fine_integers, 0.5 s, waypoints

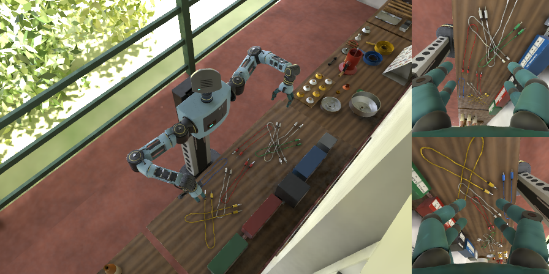R 337 -375 1079, 4 21 -98, -97 23 1, 47, tips 19 -30 131, 19 32 131, -19 32 131, -19 -32 131. L 299 410 1136, 4 -25 -97, 98 17 0, 88, tips 19 52 131, 19 -52 131, -19 -52 131, -19 52 131. Base. Camera 824 -714 2594, -40 35 -85, 71 70 -5
33690,-37459,107870,-18507,23286,2043,4653,1857,-3038,13120,1857,3235,13114,-1857,3243,13115,-1857,-3233,13115,29948,41035,113587,18858,22480,-2483,8777,1857,5203,13140,1857,-5194,13092,-1857,-5197,13090,-1857,5166,13104,0,0,0

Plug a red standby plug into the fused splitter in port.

40127,-29741,96870,-16783,26112,356,1216,1857,-1766,12843,1857,1548,12741,-1857,1554,12742,-1857,-1547,12741,29941,41122,113509,18859,22482,-2500,8827,1857,5226,13136,1857,-5234,13085,-1857,-5236,13084,-1857,5225,13094,-2,16,0
